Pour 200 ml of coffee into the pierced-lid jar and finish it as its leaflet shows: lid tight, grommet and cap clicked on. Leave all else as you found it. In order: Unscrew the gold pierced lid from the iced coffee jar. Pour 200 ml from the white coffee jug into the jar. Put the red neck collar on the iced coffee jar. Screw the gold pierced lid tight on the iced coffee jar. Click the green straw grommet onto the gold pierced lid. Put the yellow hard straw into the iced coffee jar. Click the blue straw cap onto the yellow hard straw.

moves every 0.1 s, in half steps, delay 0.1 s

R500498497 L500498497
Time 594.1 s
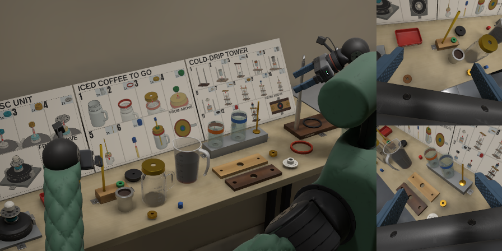C529 R589725720418556510514503599110e715788697 L426731605502563578600492504110e449775467

R500492497 L500492497
R502480499e500478503 L500480497e499486506
R502462499e501462502 L502464499e501468504
R502448496e500448503 L503450498e499456506
R502444496e500444510 L502444496e496454508
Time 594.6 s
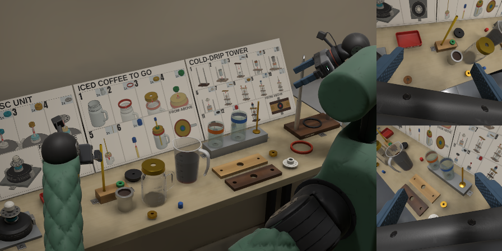C529 R589718719418556510514503599110e715781698 L427725605502563578600492504110e449768467

R500446497e500444510 L500446497e494456509
R502452499e502448506 L499452498e498458507
R502458499e501456502 L502458499e499462506
R502456499e500454503 L500456497e499460506
R500462497e500458500 L500460497e502464503
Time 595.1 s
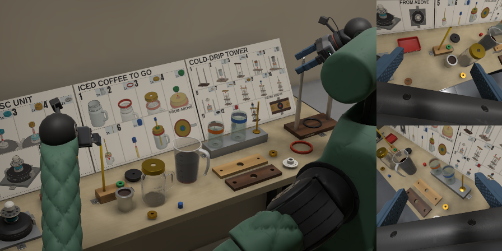C529 R589706720418556510514503599110e715769698 L426712605502563578600492504110e449756467

R500474497e501470494 L500474497e504474502
hold
hold
hold
hold
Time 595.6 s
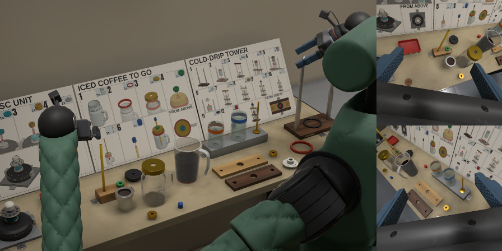C529 R589703720418556510514503599110e715766697 L426710605502563578600492504110e449753467

hold
B499502499
B496508495
R501496494 B491516489
B486525483
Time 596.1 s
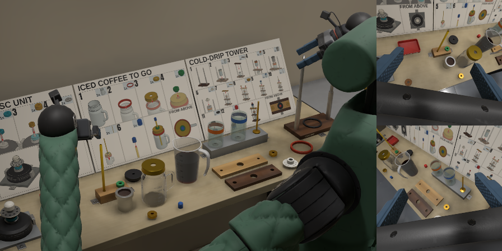C529 R591703717418556511516503599110e717766692 L427710606503563578600492502110e447753465

B481534477
B477543471
B473550467
B471555464
B469559461
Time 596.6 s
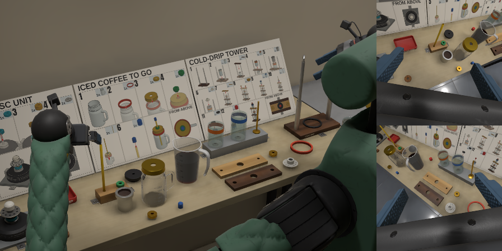C529 R603703692420556520526503596110e726766654 L428709599511563577599492492110e434753458

B468561459
B468561459
B468560460
B469557462
B472552466
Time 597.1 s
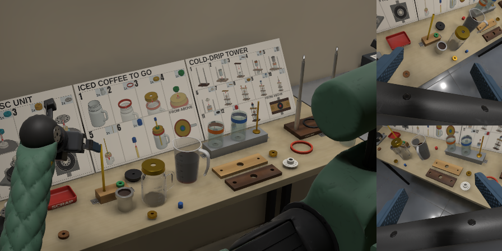C529 R615703660423556531539503592110e732766611 L429710591522563575597492478110e418753452

B475547469
B478541472
L503498500 B482533478
B487523485
B492514490
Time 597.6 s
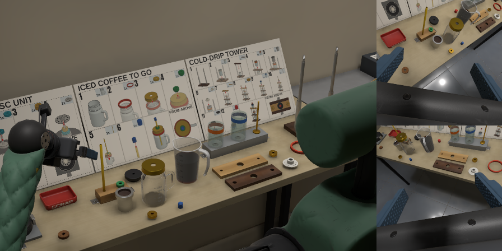C529 R621703634427556539548502587110e732766569 L428710585529563572595492469110e401753448

hold
hold
hold
hold
hold
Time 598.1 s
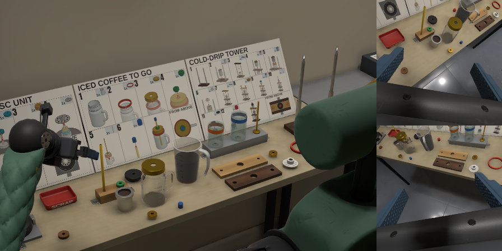C529 R622703634427556539549503587110e732766567 L429710586530563572594492468110e401753448

hold
hold
hold
hold
hold
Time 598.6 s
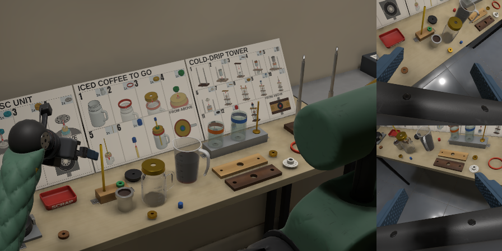C529 R622703633427556539549503587110e732766567 L429710585530563572594492468110e401753448

R477502499492506505500
R448510503485512509500
R423514505478518512500
R413518506474520512500
R407518507473522513500
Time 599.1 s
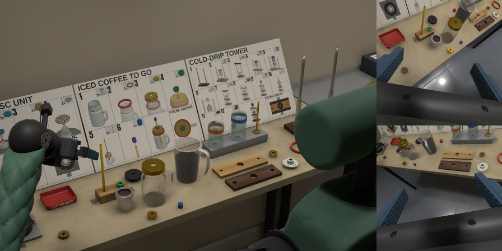C529 R609706635427556539557517581110e733761571 L429710585530563572594492468110e401753448

R407518507471522515500
R411516505473522513500
R416516506475520513500
R438512503481516511500e507392545 L503500499
R460508503486510507500e506412532 L510504504503498499500
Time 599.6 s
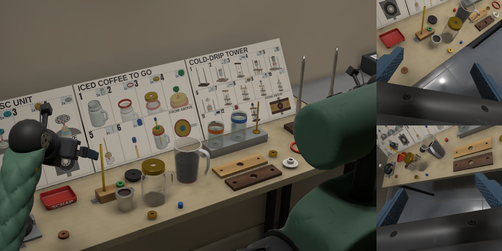C529 R586711638428558539567541562110e735736586 L429710586530563572594492468110e401753448

R471504501490508505500e505414525 L516506505504498500500
R477502499492506505500e500420522 L515506507504498500500
R478502500493506503500e488466526 L513506506506498499500
R478504500492506502500e467528536 L513508506506498499500
R476504501491506504500e450570541 L512508508504496500500
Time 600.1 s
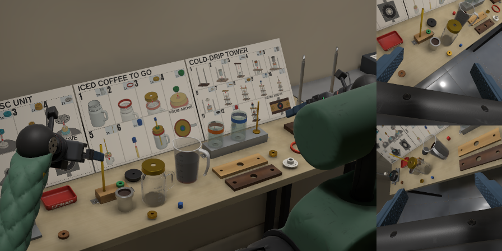C529 R578713638429559539569549553110e736717593 L432712588528560575595493469110e402755448

R464508501488510504500e432596551 L523514517507496500500
R450510504484514506500 L538524526513494499500
R438512503481514507500 L547532530517492499500
R429516504479516508500 L553540536519490500500
R417518504474522507500 L565544544522488500500
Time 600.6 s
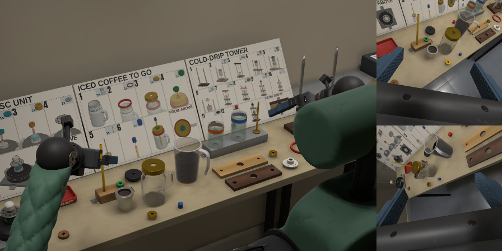C529 R564717640430561537572561535110e713742609 L443720596523551583597496475110e408766451

R409520506472524506500 L570548547524486499500
R409520506471524505500 L570550547524486499500
R410520507471524505500 L570552547524488499500
R413520506472526503500 L569554549523488498500
R413522506471526501500 L563558547522488500500
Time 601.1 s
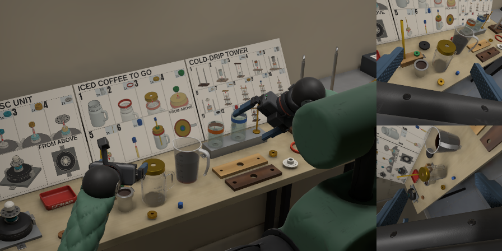C529 R542723643435567535573569504110e684756621 L459733608514534593599499485110e421785457

R414522504471526501500 L555566547519490500500
R413522506471526498500 L546576546514492500500
R416520506472526496500 L536580544510494499500
R417522504473526494500 L524588544507496500500
R420522503474528493500 L515592540506498499500
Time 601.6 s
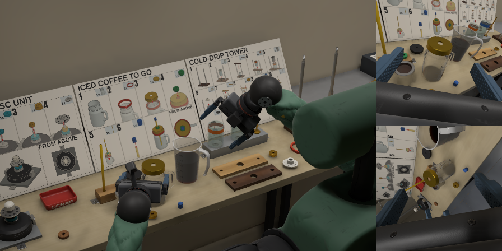C529 R517730645445578530570562465110e646764629 L472755622507521598600500493110e449809462

R421520504473528490500e394494513 L507580533503498499500
R422520503474526488500e414468523 L505564525
R427520503475526487500e432442532 L501536513
R431518504476526485500e440428535 L501512503
R434516503477526483500e436422533
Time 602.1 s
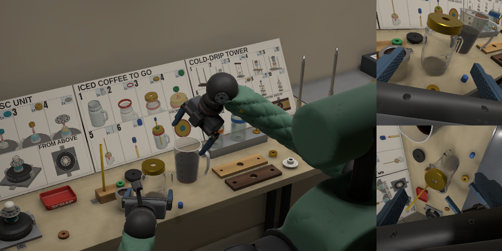C529 R496737647462590521564543436110e624753636 L473769628506519598600500494110e456813461

R438518503479524482500e431434522
R441518503478524479500e425436516
R445516501479522477500e428428516
R451514499481520474500e428416516
R457514501482520472500e429414511
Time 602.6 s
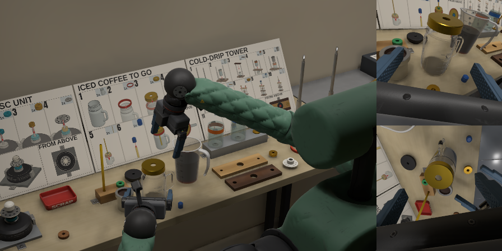C529 R482742648482598510555519418110e610738640 L473769628506519598600500494110e456813461

R462510500485518476500e435424506
R471506501487514482500e447440502
R484502499492506490500e465464499
R496498500496502495500
hold
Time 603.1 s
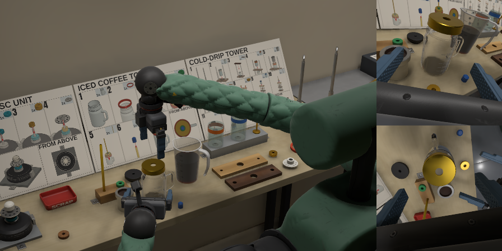C529 R474745648500600500546500411110e597720642 L473769628506519598600500494110e456814462

hold
hold
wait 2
R504494498 L504494498
hold
hold
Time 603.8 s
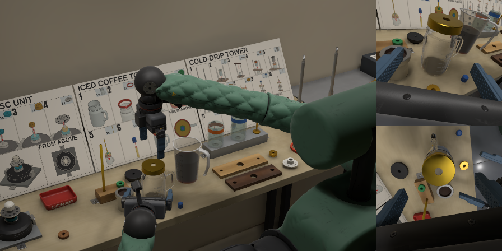C529 R474744648500600500546500411110e596720642 L473769628506519598600500494110e456814461

hold
R504518500500500500486e502494501 L503504528502502501490
R504542500e508492503 L506512558502504501500
R505562503e507510500 L508516584
R503570502e503530495 L510516592500502500500
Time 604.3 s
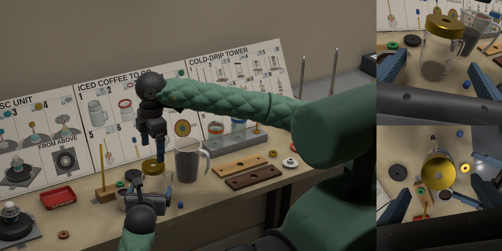C529 R474750648500600500546500411096e598718643 L473771636508519598600500492100e456813466

R504560500 L510514580500502500500
R503542499 L510508559
R502520497 L506502528
hold
hold
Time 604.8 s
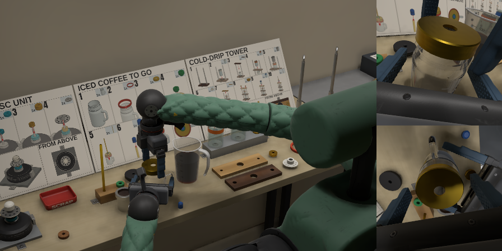C529 R474763648500600500546500411096e600724642 L475774651509519598600500491100e458811481

L501498498
hold
hold
R503498499502500501460 L503496499500500500460
R501498498502500501460 L503496499500500500460
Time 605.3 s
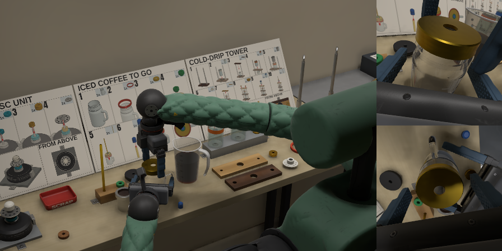C529 R475763649500600500546500411096e600724642 L475774652509519598600500491100e458811482

R502496497500500500460 L502496497500500500460
R502496497 L501496498500500500460
R503496499500500500460 L501498498500500500460
R503496499500500500490 L503498499502500501490
R503496499500500500490 L501498498502500501490e490494505
R501496498500500500490 L501498498500500500490
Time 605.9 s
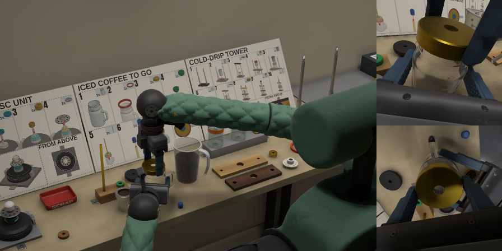C529 R475763648500600500546500411072e600724642 L475774652509519598600500491076e458811482

hold
hold
R503496499
hold
hold
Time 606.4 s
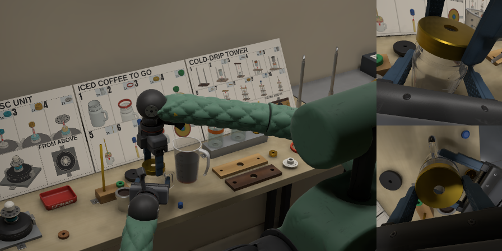C529 R475763648500600500546500411072e600724642 L475774652509519598600500491076e457811482

R503496499500488500500
R503496499500472500500
R503496499500458500500
R503496499500446500500
R503496499500430500500
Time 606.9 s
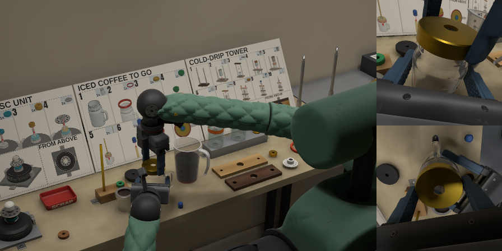C529 R474763648500600500561500421072e600723643 L475774652506518598600500494076e461813482

R503496499502416501500 L504498498
R503496499502404501500
R503496499503404499500
R503496499501436498500
hold
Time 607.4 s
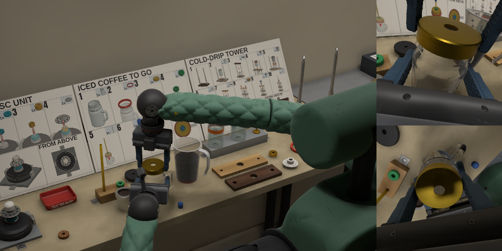C529 R474762648499600500599501486072e600719643 L475774652508518598600500491075e458811482

hold
hold
R503496499501458498500
R503496499503416499500
R503496499503400499500
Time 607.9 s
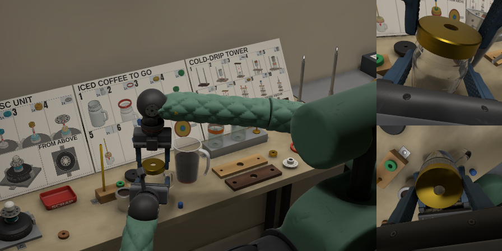C529 R474762648499600500599501517072e601718644 L475774652508518598600500491075e458811482

R503496499503396499500
R503496499501396498500
R503496499501398498500
R503496499503398499500
R503496499503398499500
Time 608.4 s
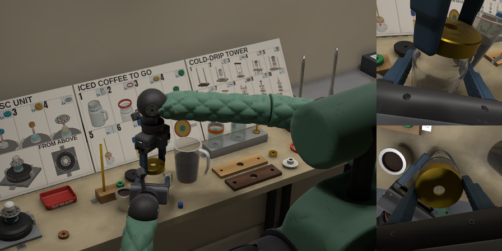C529 R474762648499600500544501590072e601714644 L475774652508518598600500491075e458811481

R503496499503398499500
R503496499503396499500
R503496499503398499500
R503496499502398501500
R503496499502398501500
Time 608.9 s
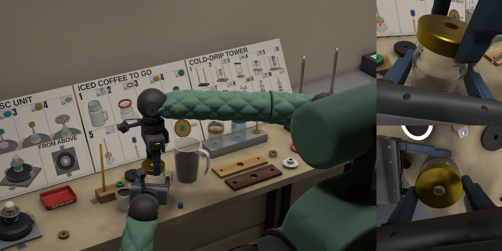C529 R474762648499600499462500593072e601712645 L475774651509518598600500491075e458811481

R503496499503398499500
R501496498503398499500
R501496498502396501500
R501496498502398501500
R503496499502398501500
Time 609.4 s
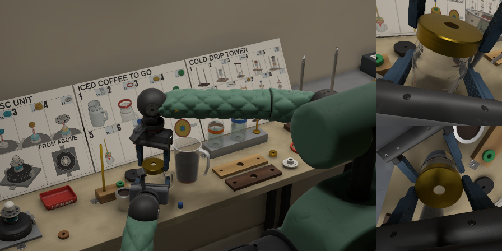C529 R475762648500600499403500525072e601709645 L475774651508518598600500491075e458811481

R501496498502398501500
R501496498502400501500
R501496498502398501500
R501496498502406501500
R503492499500438500500
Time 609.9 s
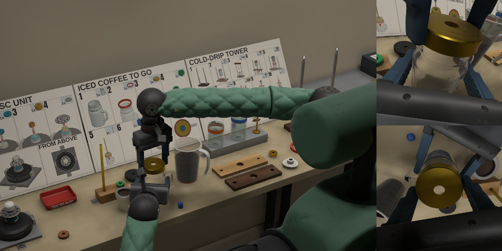C529 R474762648500600500422500437072e601707645 L475774652509518598600500491075e458811481

R503490499
R501490498500496500500
R501490498
hold
hold
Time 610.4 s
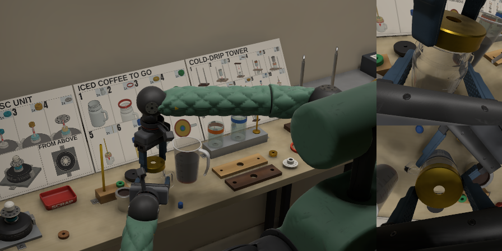C529 R474760648500600500435500424072e601706645 L475774652509518598600500491075e458811481

hold
R503478499500512500500 L503498499499500502528
R508462498500522500500
R538464500500530500500
R571482500500536500500 L502496494
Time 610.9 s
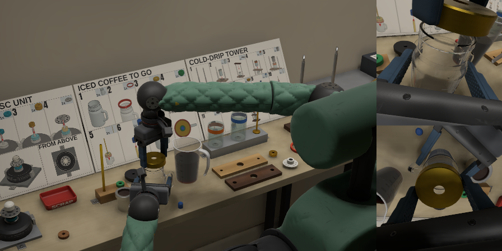C529 R476755648500600500428500431072e602704645 L475774652509518598600500491095e458811481

R600494502499540502500 L501490472
R610504502499540502500 L498488447
R605518503498540499500 L493486422503502499500
R590534500499540497500 L488486404506504499500
R567560500498540499500 L481490395508506498500e454484397
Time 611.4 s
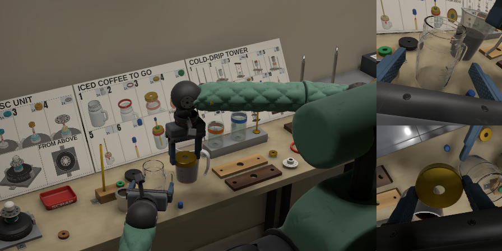C529 R501757649499600500408499461072e625705648 L474772639509517598600500490103e456812473

R539584499500538500500 L482494403511508498500e448474396
R519602500500536500500 L482498420511508498500e451470409
R506606499500532500500 L488498440510506499500e460472432
R503598499500528500500 L493500467507504500500e475480465
R503580499500522500500 L499498487
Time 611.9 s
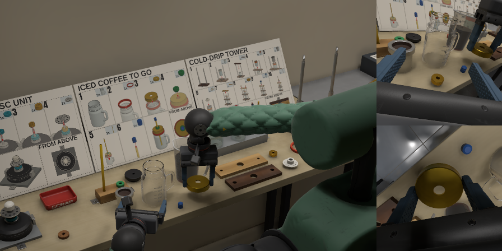C529 R509782649500600500400500493072e635717647 L470771618515509598599500485103e445807447

R500552500
R501528498
R501510498502500501500
hold
hold
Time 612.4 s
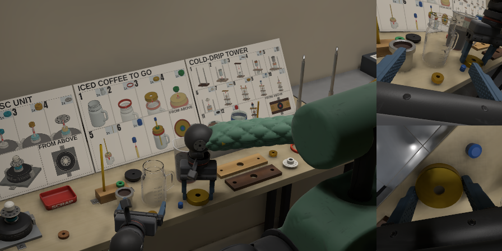C529 R509792650500600500400500501072e634723646 L469771617516508598599500484103e444806445

hold
R501502498500500500518
hold
hold
hold
